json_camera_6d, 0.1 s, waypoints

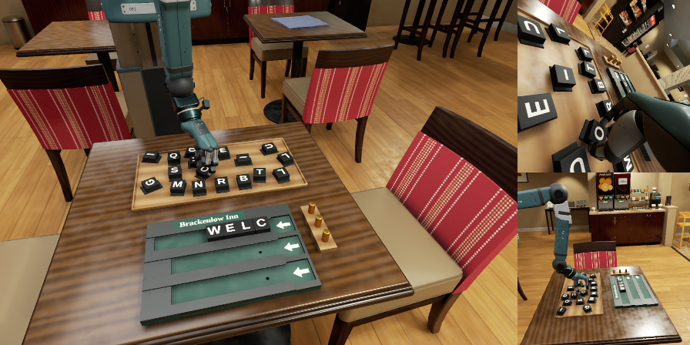R -154 -13 888, -14 85 51, 68 46 -58, 20, tips 15 22 124, 16 71 125, 7 44 65. Camera 1328, 1 -78 -62
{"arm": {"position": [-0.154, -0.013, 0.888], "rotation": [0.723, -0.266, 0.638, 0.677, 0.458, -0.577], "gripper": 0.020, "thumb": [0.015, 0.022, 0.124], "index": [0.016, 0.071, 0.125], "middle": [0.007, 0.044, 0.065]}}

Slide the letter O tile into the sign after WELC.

{"arm": {"position": [-0.153, -0.014, 0.890], "rotation": [0.426, -0.146, 0.893, 0.878, 0.306, -0.369], "gripper": 0.005, "thumb": [0.015, 0.026, 0.123], "index": [0.016, 0.066, 0.124], "middle": [0.007, 0.044, 0.065]}}
